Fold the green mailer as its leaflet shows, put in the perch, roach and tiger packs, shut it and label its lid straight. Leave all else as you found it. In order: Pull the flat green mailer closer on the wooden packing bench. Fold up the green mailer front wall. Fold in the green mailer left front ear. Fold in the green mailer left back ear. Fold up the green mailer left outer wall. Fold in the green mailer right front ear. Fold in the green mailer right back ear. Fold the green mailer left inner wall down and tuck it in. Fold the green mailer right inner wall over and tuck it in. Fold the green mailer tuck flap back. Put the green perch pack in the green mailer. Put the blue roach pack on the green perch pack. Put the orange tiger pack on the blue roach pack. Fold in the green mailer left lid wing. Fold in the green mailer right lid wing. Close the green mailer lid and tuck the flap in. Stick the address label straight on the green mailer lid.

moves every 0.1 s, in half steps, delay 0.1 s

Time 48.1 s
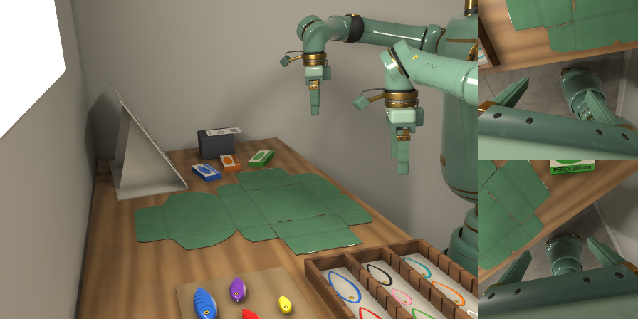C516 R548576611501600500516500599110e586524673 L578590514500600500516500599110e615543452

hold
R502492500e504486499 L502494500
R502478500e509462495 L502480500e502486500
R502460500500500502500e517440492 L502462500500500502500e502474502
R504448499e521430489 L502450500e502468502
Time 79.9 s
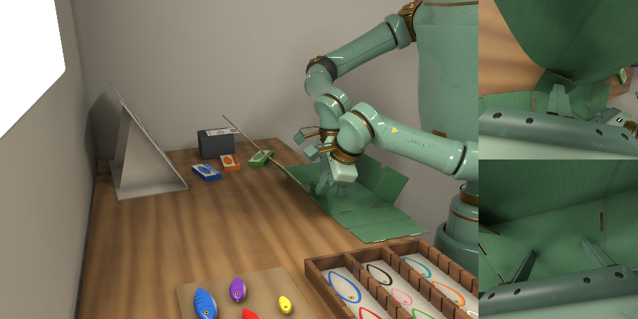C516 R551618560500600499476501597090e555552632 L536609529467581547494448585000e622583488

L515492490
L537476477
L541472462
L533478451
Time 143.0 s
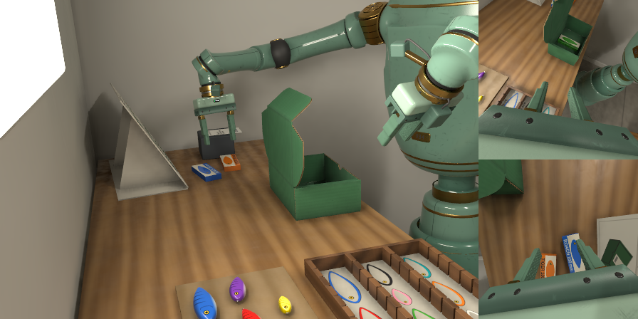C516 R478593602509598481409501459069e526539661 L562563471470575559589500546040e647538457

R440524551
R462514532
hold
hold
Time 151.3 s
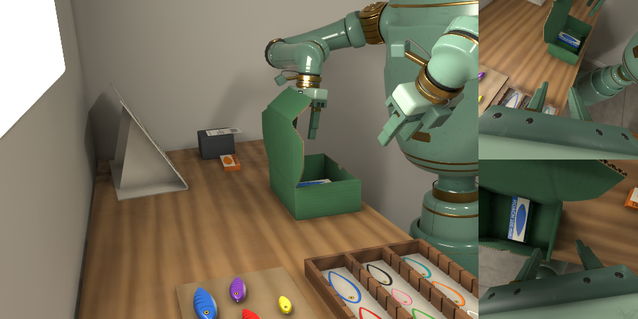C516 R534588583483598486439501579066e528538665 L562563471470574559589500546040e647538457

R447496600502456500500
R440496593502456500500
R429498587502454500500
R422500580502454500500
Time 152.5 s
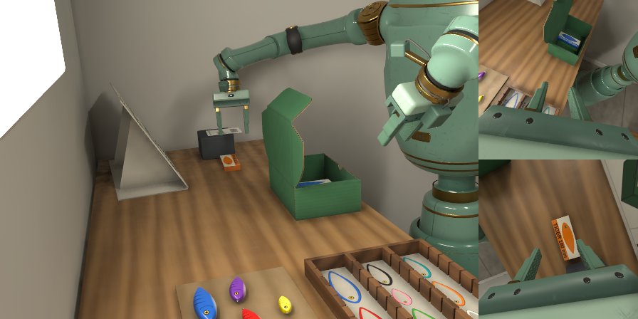C516 R485596632503598478400501491069e541532688 L562563471470575559589500546040e647538457

hold
hold
R500500498
hold
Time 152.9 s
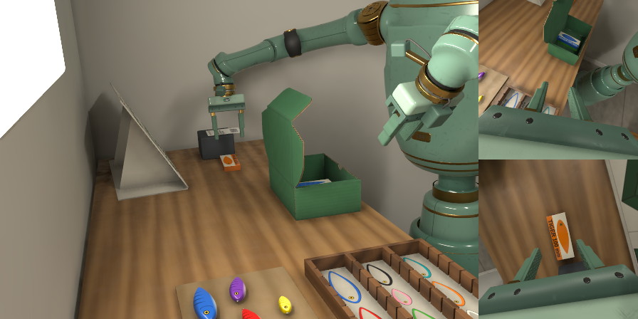C516 R483598634503598479401500486069e540533687 L562563471470575559589500546040e647538457

R499518496
R497550490500498502500
R496578486
R498586488500498500500
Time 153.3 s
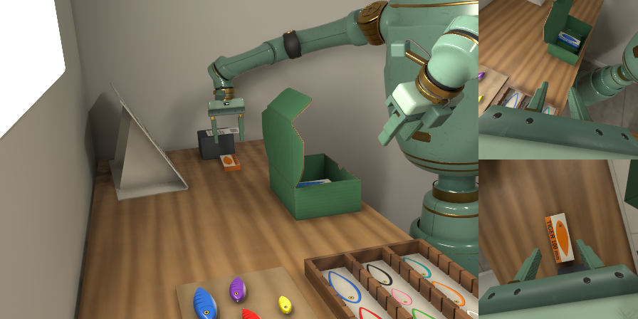C516 R483601633503598479401500486069e539535685 L562563471470575559589500546040e647538457

R501570492
R502540498
R500516500
hold
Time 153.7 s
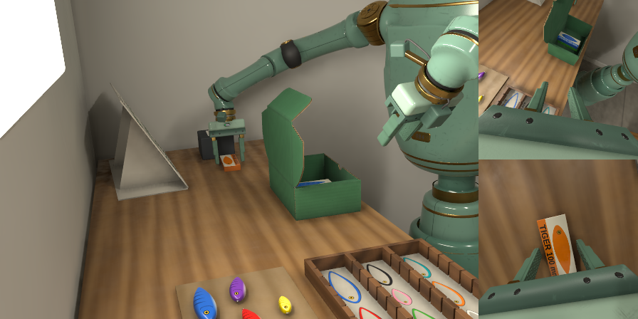C516 R482617631503598479401500485069e538542681 L562563471470575559589500546040e647538457

hold
R502500500500500500489
hold
hold
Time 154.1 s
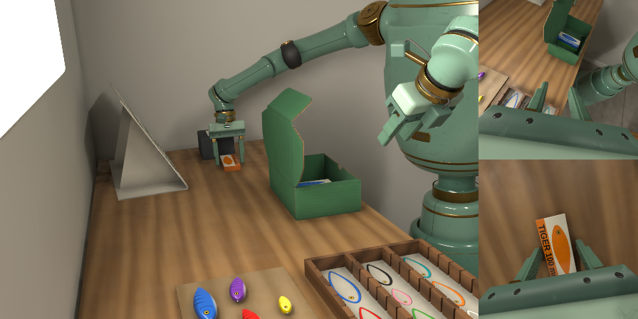C516 R482618631503598479401500485057e538542681 L562563471470575559589500546040e647538457

R500498500
R500498500500500500478
hold
hold
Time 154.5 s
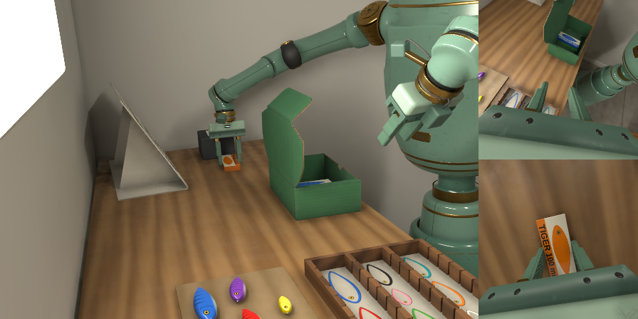C516 R482618631503598479401500485048e538542681 L562563471470575559589500546040e647538457

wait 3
R500458500
R500418502
R501400504
R503402504
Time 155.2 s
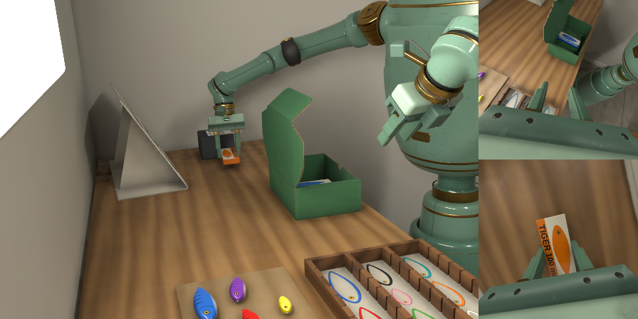C516 R482610631503598479401499485048e538538683 L562563471470575559589500546040e647538457

R501400504
R501408504
R501440504
R500476500500500500500
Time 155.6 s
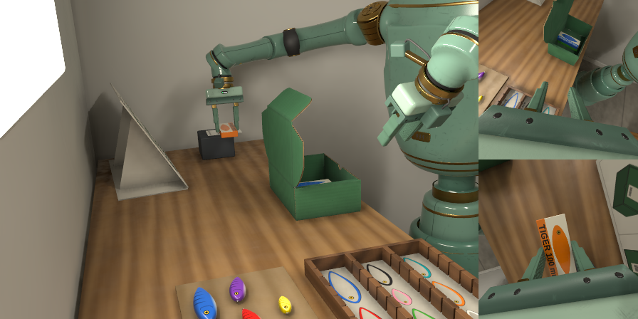C516 R482590632503598479401499485048e539531686 L562563471470574559589500546040e647538457

R500496500
hold
hold
B498504490
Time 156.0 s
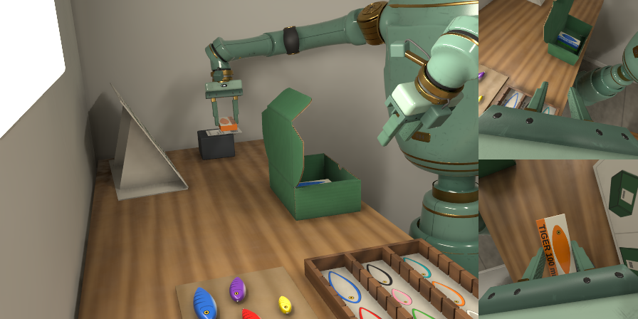C516 R482587632503598479401500485048e539531686 L562563471470575559589500546040e647538457

B495511473
B491519456
B489524444
B489527438
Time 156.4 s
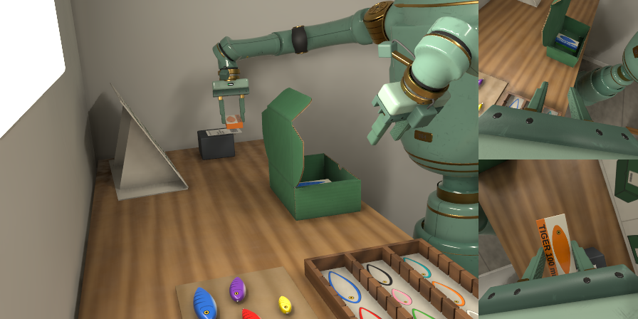C516 R489587641501598479400500492048e550531691 L557563474474575561592500539040e641538454

B489526439
B490522448
B492516463
B496508481
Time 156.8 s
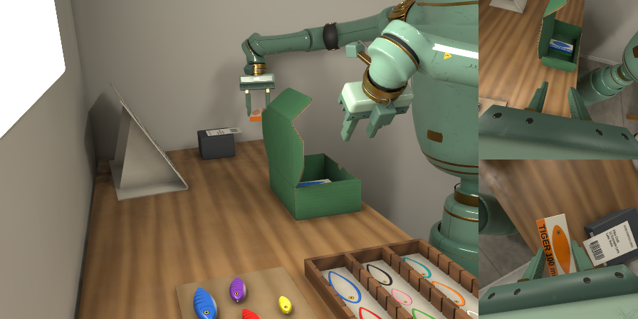C516 R509587659497598479400499509048e578531698 L548563483485574565597500523040e627538449

hold
hold
hold
hold
